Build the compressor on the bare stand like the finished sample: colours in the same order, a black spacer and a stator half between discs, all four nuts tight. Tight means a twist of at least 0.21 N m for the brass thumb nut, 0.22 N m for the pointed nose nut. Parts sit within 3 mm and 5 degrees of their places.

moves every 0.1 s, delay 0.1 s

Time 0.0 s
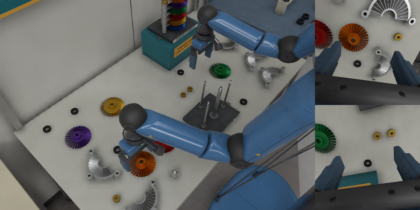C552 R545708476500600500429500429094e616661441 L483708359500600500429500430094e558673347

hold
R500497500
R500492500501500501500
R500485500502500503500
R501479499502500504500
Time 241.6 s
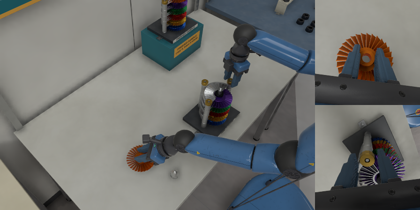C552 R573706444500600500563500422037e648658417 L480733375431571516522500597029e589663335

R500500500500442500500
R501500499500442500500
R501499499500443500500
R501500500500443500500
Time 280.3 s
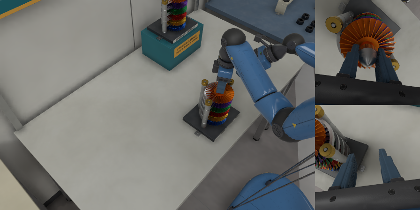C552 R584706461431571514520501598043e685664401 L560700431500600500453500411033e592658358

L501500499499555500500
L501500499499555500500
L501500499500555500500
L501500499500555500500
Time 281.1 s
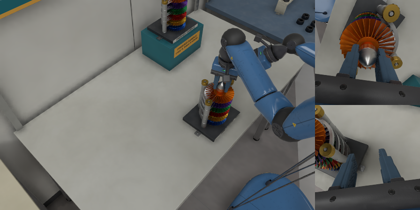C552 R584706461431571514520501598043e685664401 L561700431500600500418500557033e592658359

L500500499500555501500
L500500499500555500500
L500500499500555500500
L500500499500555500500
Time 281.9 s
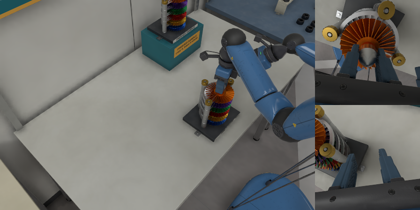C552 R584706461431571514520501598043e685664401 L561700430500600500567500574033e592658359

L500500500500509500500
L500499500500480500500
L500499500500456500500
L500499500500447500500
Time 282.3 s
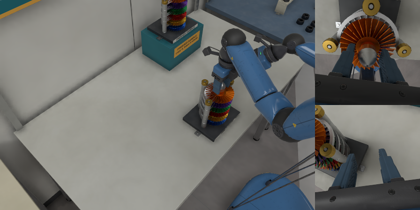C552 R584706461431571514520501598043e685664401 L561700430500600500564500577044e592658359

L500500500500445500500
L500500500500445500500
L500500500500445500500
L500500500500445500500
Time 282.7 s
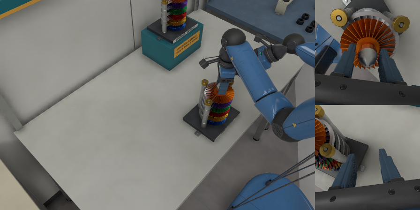C552 R584706461431571514520501598043e685664401 L561700430500600500484500599044e592658359

L500500499500446500500
L500500499500446500500
L500499500500445500500
L500499500500445500500
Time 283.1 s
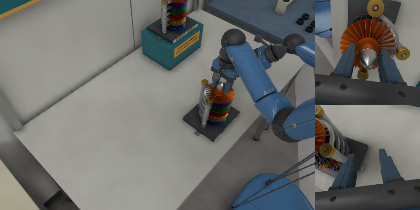C552 R584706461431571514520501598043e685664401 L560701430500600500415500553044e592658358

L500500500500445500500
L500500500500445500500
L500500500500445500500
L500499500500446500500
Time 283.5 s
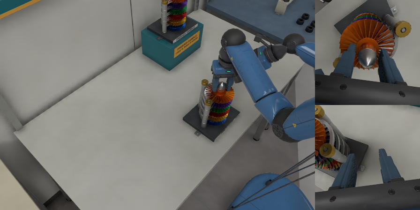C552 R584706461431571514520501598043e685664401 L560701430500600500404500471044e592658358

L501499500500446500500
L501500500500445500500
L500500500500445500500
L500500500500445500500
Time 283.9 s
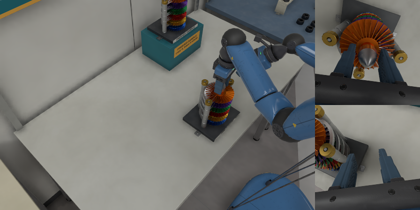C552 R584706461431571514520501598043e685664401 L561700430500600500458500409044e592658359

L500500500500445500500
L500500500500445500500
L500499500500445500500
L500499499501446500500
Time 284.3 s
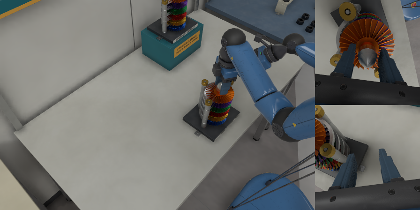C552 R584706461431571514520501598043e685664401 L561700430500600500541500409044e592658359

L500500499501446500500
L500500500500445500500
L500500500500449500460
L500500500500467500460
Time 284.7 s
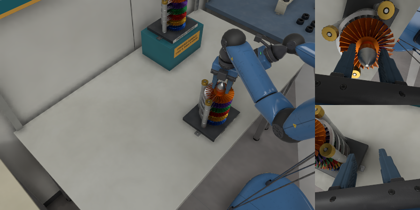C552 R584706461431571514520501598043e685664401 L560700430500600500595500469044e592658358

L500500500500486500460
hold
L500499500500500500460
L500499500500500500490
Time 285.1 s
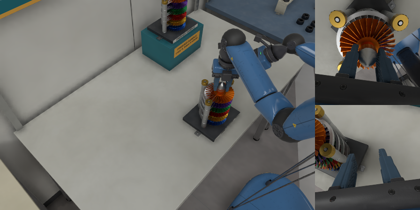C552 R584706461431571514520501598043e685664401 L560701430500600500600500490033e592658358

L500499500500500500490
L500499500500500500490
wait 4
L500499500500524500500
L500499500500548500500
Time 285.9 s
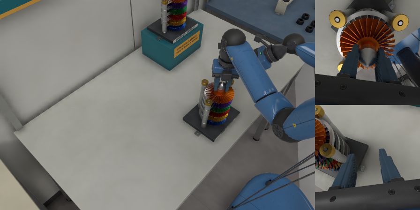C552 R584706461431571514520501598043e685664401 L560701430500600500597500475032e592658358

L500499500500554500500
L501499500500554500500
L501499500500555500500
L501499500500555500500
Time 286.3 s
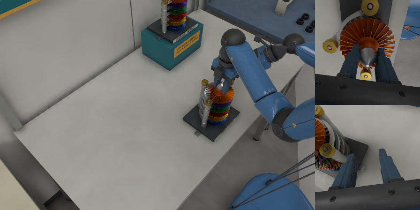C552 R584706461431571514520501598043e685664401 L560701430500600500545500411032e592658358

L501499500500555500500
L501499499500555500500
L501499499500555500500
L501499499500555500500
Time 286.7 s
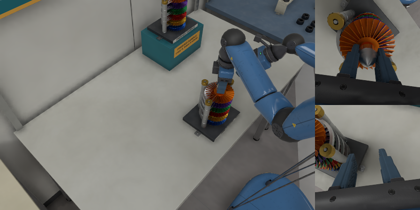C552 R584706462431571514520501598043e685664401 L560701431500600500463500407032e592658359

L501499499500554500500
L501499499500554500500
L501499499500555500500
L501499499500555500500
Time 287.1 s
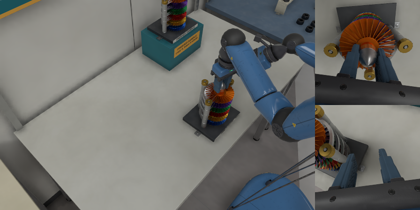C552 R584706462431571514520501598043e685664401 L560701431500600500406500466032e592658359

L500499499500555500500
L500499499500555500500
L500499499500555500500
L500499499500555500500
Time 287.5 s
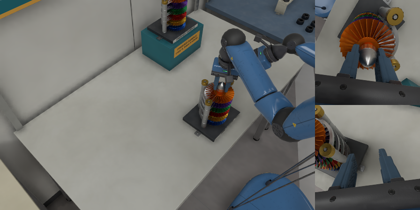C552 R584706462431571514520501598043e685664401 L561701431500600500412500548032e592658359

L500499499500555500500
L500499499500555500500
L500499499500555500500
L500499499500555500500
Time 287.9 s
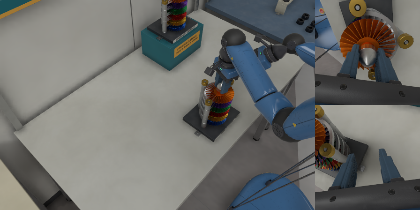C552 R584706461431571514520501598043e685664401 L561701431500600500479500598032e592658358

L500499499500554500500
L500499499500554500500
L500499499500555500500
L500499500500551500514
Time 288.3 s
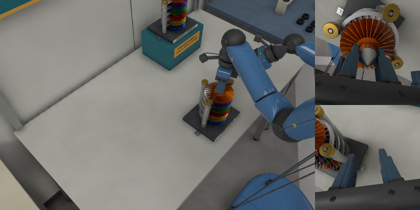C552 R584706461431571514520501598043e685664401 L561701430500600500559500581032e592658358

L500499500500533500512
L500499500500510500500
L500499500500480500500
L500500500500456500500
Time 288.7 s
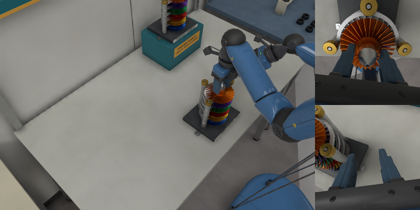C552 R584706461431571514520501598043e685664401 L561701430500600500570500571046e592658359

L500500500500447500500
L500500499500446500500
L500500499500445500500
L500500500500445500500
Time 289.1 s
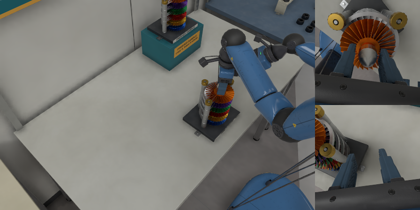C552 R584706461431571514520501598043e685664401 L560701430500600500495500600044e592658358

L500500500500445500500
L500500500500445500500
L500500500500445500500
L501499500500445500500
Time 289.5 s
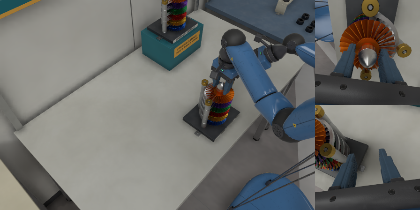C552 R584706461431571514520501598043e685664401 L560701430500600500421500562044e592658358

L501499500500446500500
L500500500500446500500
L500500500500445500500
L500500500500445500500
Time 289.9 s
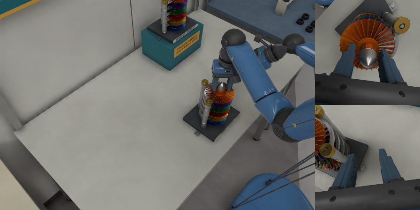C552 R584706461431571514520501598043e685664401 L561701430500600500402500482044e592658358

L500500500500445500500
L500499500500445500500
L500499499500446500500
L500500499500445500500
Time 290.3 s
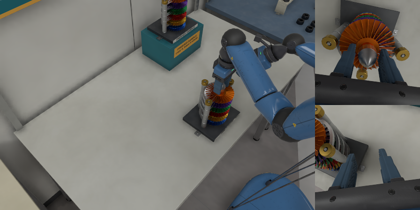C552 R584706461431571514520501598043e685664401 L561701430500600500448500414044e592658359

L500500500500445500500
L500500500501445500500
L500500500501445500500
L500500500500446500500
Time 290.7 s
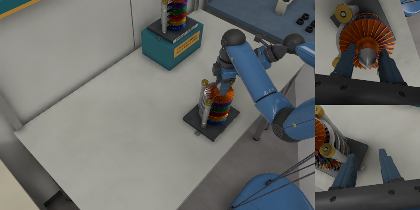C552 R584706461431571514520501598043e685664401 L560701430500600500531500405044e592658358

L500499500500446500500
L500499500500445500500
L500500500500445500500
L500500500500449500460
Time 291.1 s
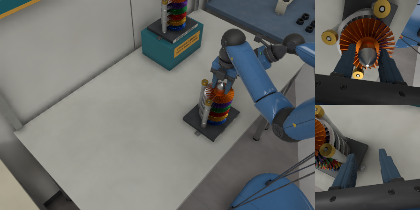C552 R584706461431571514520501598043e685664401 L560701430500600500592500460044e592658359

L501500500500467500460
L501500500500490500460
L500500500500519500500
L500500499500543500460
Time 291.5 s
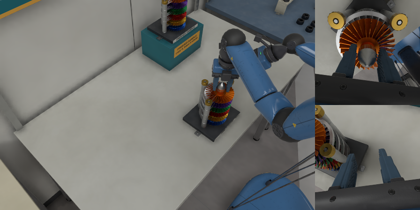C552 R584706461431571514520501598043e685664401 L560701430500600500597500475033e592658359

L500500500500552500500
L500500500500553500500
L500500500500553500500
L500500499500553500500
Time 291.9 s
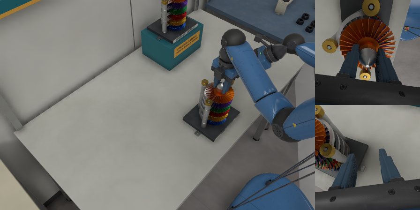C552 R584706461431571514520501598043e685664401 L560701430500600500548500412033e592658359

L500500499500553500500
L500500499500554500500
L501500499500554500500
L501500499500553500500
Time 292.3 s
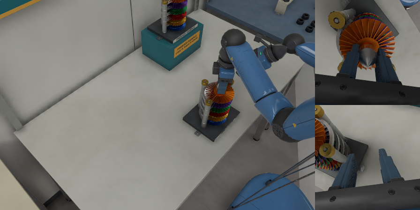C552 R584706462431571514520501598043e685664401 L560701431500600500468500405033e592658358

L501500499500553500500
L500500499500553500500
L500500499500553500500
L500500499500554500500
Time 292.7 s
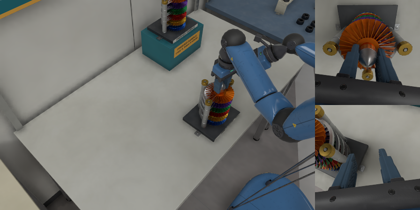C552 R584706462431571514520501598043e685664401 L560701431500600500409500458033e592658358

L500499499499554500500
L500499499499553500500
L500499500500554500500
L500499500500554500500
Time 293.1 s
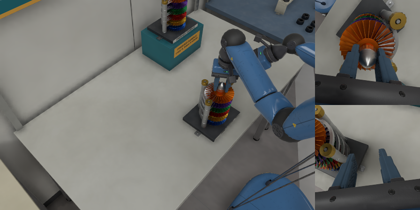C552 R584706461431571514520501598043e685664401 L560701430500600499408500539032e592658359

L501499500500554500500
L501499500500554500500
L501499500500554500500
L501499500500555500500
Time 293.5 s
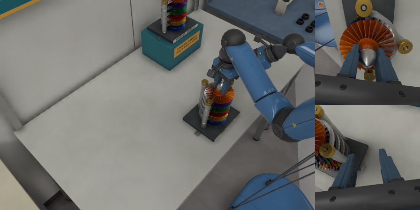C552 R584706461431571514520501598043e685664401 L560701430499600500465500594032e592658358

L501499500500555500500
L501499499500551500500
L501499499500532500500
hold
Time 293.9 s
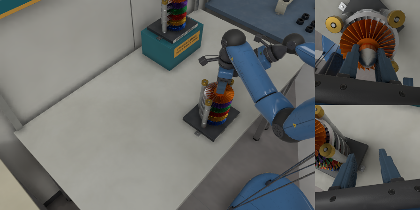C552 R584706462431571514520501598043e685664401 L560701431499600500530500595033e592658358

L500499499500504500500
hold
hold
L500499499500502500515
hold
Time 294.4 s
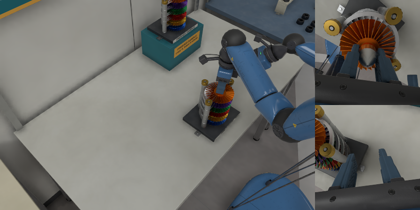C552 R584706462431571514520501598043e685664401 L560701431499600500532500595032e592658358

hold
hold
R501500499 L500499500
R507500494500499500500 L501495501501500500500
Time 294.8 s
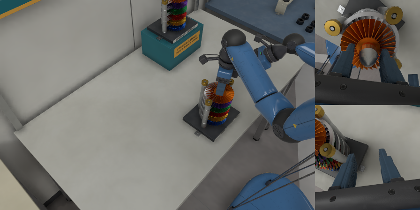C552 R584706461431571514520501598043e685664401 L560701430499600500534500594047e592658358

R514500487500498500500 L501489500504500501500
R523499478500498500500 L501480498507500503500
R530499471500497500500 L501472496509500504500
R527499474 L504472488509499504500
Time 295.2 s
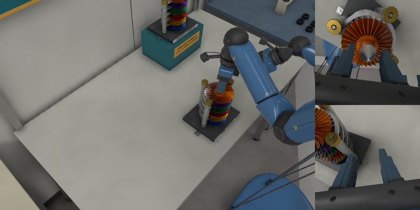C552 R592706454431571512518501598043e694662393 L560694430496600508534494594047e593659354

R518499482500498500500 L507477477508499504500
R508500491 L510486465505498502500
L513494455502497501500
L515498448500497500500
